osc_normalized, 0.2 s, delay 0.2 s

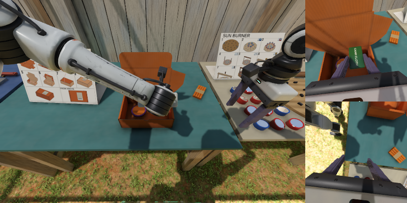R 401 -321 162, 0 0 -100, 100 0 0, 90. L 508 -17 125, 69 0 -72, 0 -100 0, 57. Base. Head 0 48. Camera 149 0 509, 67 0 -74, 0 -100 0

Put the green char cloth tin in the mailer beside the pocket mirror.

[0.000, 0.000, 0.000, 0.000, 0.000, 0.000, -0.41, -0.020, 0.007, -0.196, 0.000, -0.005, -0.006, 0.26, 0.000, 0.000, 0.000, 0.000, 0.000]
